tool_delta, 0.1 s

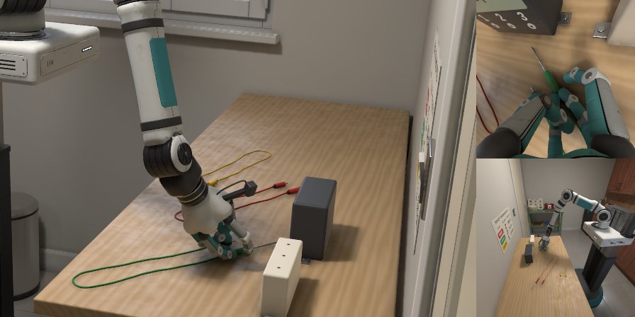R 27 638 1406, 49 81 32, -68 59 -44, 19, tips 0 29 100, 33 -11 146, 9 9 148, -8 9 148, -33 -11 146. Camera 658, 2 31 95, 100 -6 0

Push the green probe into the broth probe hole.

R499500501500500500485t500500500i501500500m490499497r509500498l500500500
